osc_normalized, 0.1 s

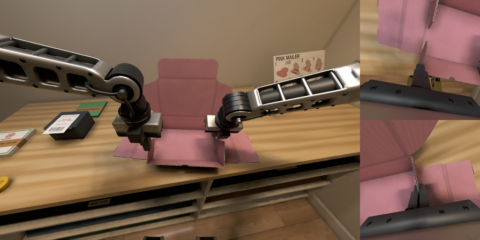R 463 -143 46, 43 -1 -90, -3 -100 0, 2. L 357 102 98, 6 0 -100, -4 -100 0, 0. Base. Head 0 40. Camera 124 0 402, 76 0 -64, 0 -100 0

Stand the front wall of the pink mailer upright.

[0.000, 0.000, 0.000, 0.000, 0.000, 0.000, 1.00, 0.083, -0.002, -0.026, 0.000, 0.000, 0.000, 1.00, 0.000, 0.000, 0.000, 0.000, 0.000]
